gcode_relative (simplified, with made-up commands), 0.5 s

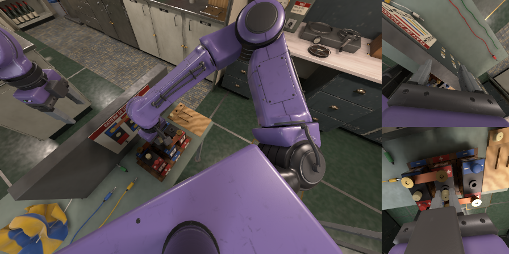R 358 -7 157, 0 0 -100, 49 -87 0, 20. L 502 198 323, 0 0 -100, 88 -48 0, 66. Base. Head -27 62. Camera 107 -30 666, 42 -22 -88, -46 -89 0

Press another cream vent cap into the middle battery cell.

T1 G91 G1 X-0.1 Y0.7 Z-15.1 A0.0 B0.0 C0.0 S9.4
